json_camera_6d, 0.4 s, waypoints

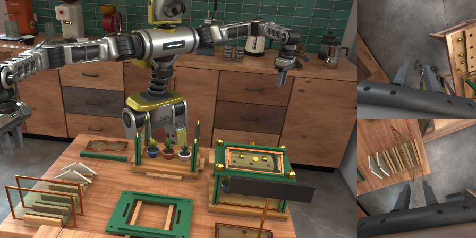R -465 82 832, -4 89 46, -22 44 -87, 30. L 472 -166 1362, -5 89 46, -66 32 -68, 36. Base. Camera 735, 5 -89 -46
{"right": {"position": [-0.465, 0.082, 0.832], "rotation": [0.974, 0.140, -0.177, -0.222, 0.440, -0.870], "gripper": 0.030}, "left": {"position": [0.472, -0.166, 1.362], "rotation": [0.752, 0.333, -0.570, -0.658, 0.317, -0.683], "gripper": 0.036}, "base": [0.000, 0.000, 0.000]}

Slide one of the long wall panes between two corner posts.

{"right": {"position": [-0.466, 0.082, 0.833], "rotation": [0.974, 0.138, -0.178, -0.222, 0.439, -0.871], "gripper": 0.030}, "left": {"position": [0.472, -0.165, 1.361], "rotation": [0.744, 0.341, -0.574, -0.666, 0.315, -0.676], "gripper": 0.036}, "base": [0.000, 0.000, 0.088]}
